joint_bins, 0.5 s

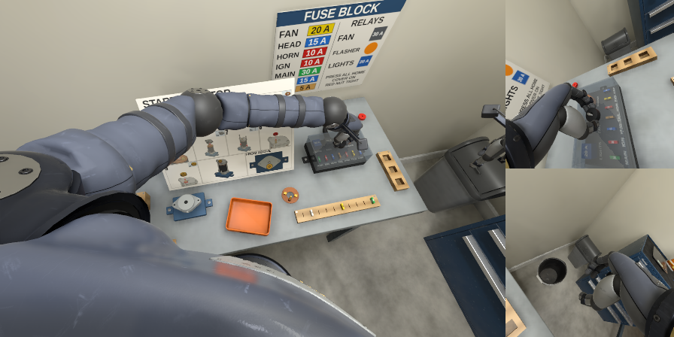R joints 82 55 -108 78 50 -51 79, 635 -431 159, 0 0 -100, 84 -54 0, 38, tips 15 20 124, 24 73 125, 6 73 125, -10 40 66, -21 39 60. L joints 58 7 -84 64 41 -45 34, 602 -80 84, 1 -1 -100, -82 57 -1, 21, tips 15 -28 124, 24 -64 125, 7 -64 125, -10 -43 56, -22 -42 51. Torso joints 858. Base. Head 23 63. Camera 108 25 709, 42 18 -89, 39 -92 0

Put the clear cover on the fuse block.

128 128 128 129 128 128 128 100 128 128 128 128 128 128 128 128 128 128 128 128 128 128 128 131 131 130 138 129 120 130 89 126 148 132 130 113 131 129 115 131 128 128 129 128 128 128 128 128 128 128 128 128
